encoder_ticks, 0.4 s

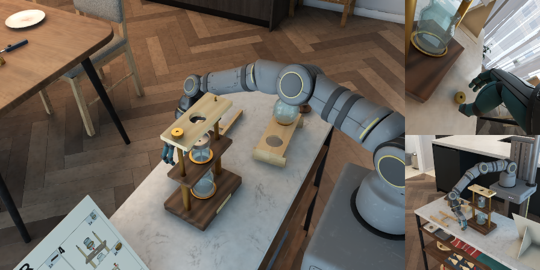R joints 23 77 27 45 12 60 -97, 610 -2 36, 0 0 -100, 26 96 0, 40, tips 13 13 104, 18 65 105, 3 66 105. Torso joints 574. Base. Camera 117 589 843, 41 -60 -69, -85 -52 -5
2307,2929,2359,2566,2185,2731,945,40,13,13,104,18,65,105,3,66,105,574,0,0,2048

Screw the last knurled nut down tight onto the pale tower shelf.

2313,2949,2360,2582,2186,2701,925,40,13,12,104,18,65,105,3,66,105,574,0,0,2048
